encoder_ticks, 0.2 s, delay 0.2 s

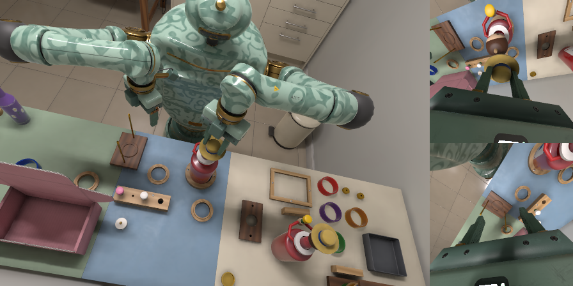R joints 133 45 -83 135 -93 116 -83, 315 -156 1060, -1 0 -100, 67 74 -1, 76. L joints 138 27 -88 112 151 -108 91, 411 56 1111, 16 -9 -98, 50 87 0, 39. Torso joints 230. Base. Camera 735 -12 1678, -50 11 -86, -11 98 18
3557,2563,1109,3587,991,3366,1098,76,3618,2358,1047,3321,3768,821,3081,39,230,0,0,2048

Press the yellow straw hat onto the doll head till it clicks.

3562,2562,1112,3585,995,3370,1097,76,3635,2361,1062,3365,3783,830,3120,29,227,0,0,2048
